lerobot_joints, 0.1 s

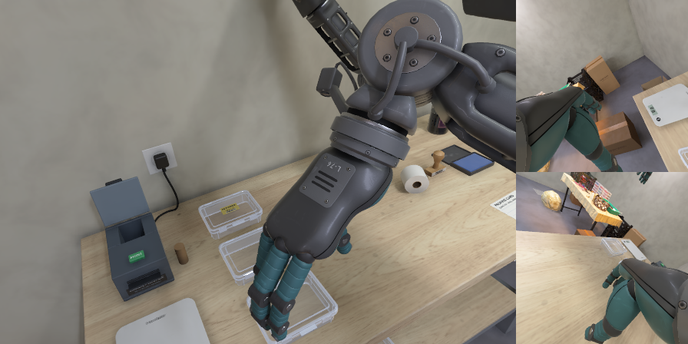R joints -21 80 -97 109 -88 -61 136, -55 -365 982, 0 0 -100, 93 37 0, 51, tips 15 2 124, 15 91 125, 6 44 74, -10 40 66. L joints 43 9 -68 107 10 -101 70, 454 -70 1218, 0 0 -100, -100 0 0, 96, tips 15 12 123, 21 -106 124, 4 -106 125, -13 -107 122. Torso joints 665. Base. Camera 608 90 1502, -46 -68 -57, -78 61 -10
{"right_j1.pos": -21.2, "right_j2.pos": 80.1, "right_j3.pos": -96.7, "right_j4.pos": 109.4, "right_j5.pos": -87.5, "right_j6.pos": -61.1, "right_j7.pos": 136.0, "right_grip.pos": 53, "right_thumb_x.pos": 15.2, "right_thumb_y.pos": 1.9, "right_thumb_z.pos": 124.1, "right_index_x.pos": 15.2, "right_index_y.pos": 91.3, "right_index_z.pos": 125.3, "right_middle_x.pos": 6.3, "right_middle_y.pos": 43.6, "right_middle_z.pos": 73.8, "right_ring_x.pos": -9.9, "right_ring_y.pos": 40.3, "right_ring_z.pos": 65.9, "left_j1.pos": 43.3, "left_j2.pos": 9.3, "left_j3.pos": -68.3, "left_j4.pos": 107.0, "left_j5.pos": 9.5, "left_j6.pos": -100.6, "left_j7.pos": 70.0, "left_grip.pos": 100, "left_thumb_x.pos": 15.0, "left_thumb_y.pos": 12.0, "left_thumb_z.pos": 123.1, "left_index_x.pos": 21.1, "left_index_y.pos": -105.6, "left_index_z.pos": 124.2, "left_middle_x.pos": 4.0, "left_middle_y.pos": -106.2, "left_middle_z.pos": 125.3, "left_ring_x.pos": -12.6, "left_ring_y.pos": -106.9, "left_ring_z.pos": 121.5, "t1.pos": 665.4, "forward.pos": 0.0, "left.pos": 0.0, "turn_left.pos": 0.0}

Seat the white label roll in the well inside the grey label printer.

{"right_j1.pos": -24.0, "right_j2.pos": 75.1, "right_j3.pos": -99.0, "right_j4.pos": 105.8, "right_j5.pos": -92.3, "right_j6.pos": -61.8, "right_j7.pos": 130.0, "right_grip.pos": 53, "right_thumb_x.pos": 15.5, "right_thumb_y.pos": 1.9, "right_thumb_z.pos": 124.0, "right_index_x.pos": 15.2, "right_index_y.pos": 91.4, "right_index_z.pos": 125.3, "right_middle_x.pos": 6.3, "right_middle_y.pos": 43.3, "right_middle_z.pos": 73.4, "right_ring_x.pos": -9.9, "right_ring_y.pos": 40.3, "right_ring_z.pos": 66.0, "left_j1.pos": 43.3, "left_j2.pos": 9.4, "left_j3.pos": -68.3, "left_j4.pos": 107.1, "left_j5.pos": 9.5, "left_j6.pos": -100.6, "left_j7.pos": 70.0, "left_grip.pos": 100, "left_thumb_x.pos": 15.0, "left_thumb_y.pos": 12.0, "left_thumb_z.pos": 123.1, "left_index_x.pos": 21.1, "left_index_y.pos": -105.6, "left_index_z.pos": 124.2, "left_middle_x.pos": 4.0, "left_middle_y.pos": -106.2, "left_middle_z.pos": 125.3, "left_ring_x.pos": -12.6, "left_ring_y.pos": -106.9, "left_ring_z.pos": 121.5, "t1.pos": 665.4, "forward.pos": 0.0, "left.pos": 0.1, "turn_left.pos": 0.0}
